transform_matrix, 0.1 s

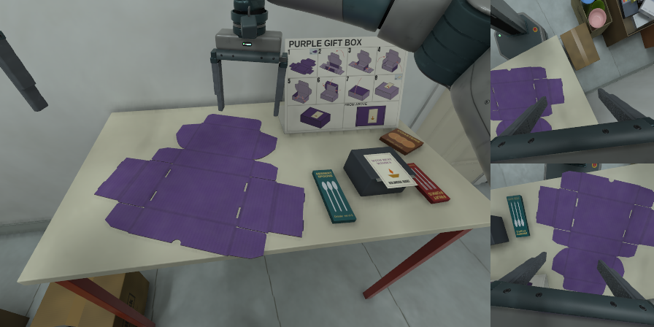R 617 93 188, 0 0 -100, 0 100 0, 128. L 436 536 264, 0 0 -100, 0 100 0, 128. Base. Head 10 45. Camera 135 17 477, 70 12 -71, 17 -99 0
right matrix: -1.000 0.000 -0.002 0.617 0.000 1.000 -0.002 0.093 0.002 -0.002 -1.000 0.188; gripper: 0.128
left matrix: -1.000 -0.001 -0.002 0.436 -0.001 1.000 -0.002 0.536 0.002 -0.002 -1.000 0.264; gripper: 0.128
base: 0.000 0.000 0.000
head: 0.171 0.779

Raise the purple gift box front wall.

right matrix: -0.999 0.039 -0.003 0.615 0.039 0.999 -0.002 0.090 0.003 -0.002 -1.000 0.187
left matrix: -1.000 0.008 0.016 0.438 0.008 1.000 0.023 0.539 -0.015 0.023 -1.000 0.261
head: 0.173 0.780
